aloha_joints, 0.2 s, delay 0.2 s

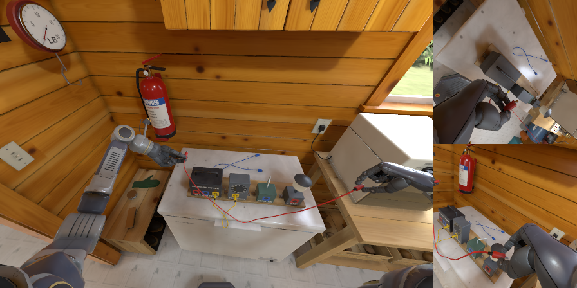R joints 97 61 -55 82 101 -90 -32, 386 -476 403, 10 39 -91, 94 25 21, 1, tips 14 36 124, 16 59 126, 7 45 63, -10 43 56, -22 42 51. L joints 38 52 -42 66 81 -95 85, 559 140 356, -13 -98 -13, -31 -8 95, 7, tips 14 -43 123, 23 -67 125, 6 -64 125, -10 -43 56, -22 -42 51. Torso joints 810. Base. Head 0 42. Camera 117 -1 828, 74 0 -67, 0 -100 0
[0.655, 0.914, -0.740, 1.151, 1.417, -1.656, 1.477, 0.07, 0.014, -0.043, 0.123, 0.023, -0.067, 0.125, 0.006, -0.064, 0.125, -0.010, -0.043, 0.056, -0.022, -0.042, 0.051, 1.701, 1.061, -0.953, 1.426, 1.754, -1.577, -0.564, 0.01, 0.014, 0.036, 0.124, 0.016, 0.059, 0.126, 0.007, 0.045, 0.063, -0.010, 0.043, 0.056, -0.022, 0.042, 0.051, 0.810, 0.000, 0.000, 0.000, -0.002, 0.733]

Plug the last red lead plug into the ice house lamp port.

[0.720, 0.782, -0.883, 1.286, 1.207, -1.622, 1.573, 0.00, 0.017, -0.059, 0.117, 0.022, -0.057, 0.122, 0.005, -0.056, 0.122, -0.010, -0.044, 0.055, -0.021, -0.042, 0.051, 1.667, 0.902, -1.074, 1.550, 1.689, -1.541, -0.662, 0.00, 0.015, 0.044, 0.121, 0.017, 0.050, 0.123, 0.007, 0.045, 0.063, -0.010, 0.043, 0.056, -0.022, 0.042, 0.051, 0.810, 0.000, 0.000, 0.000, 0.000, 0.732]
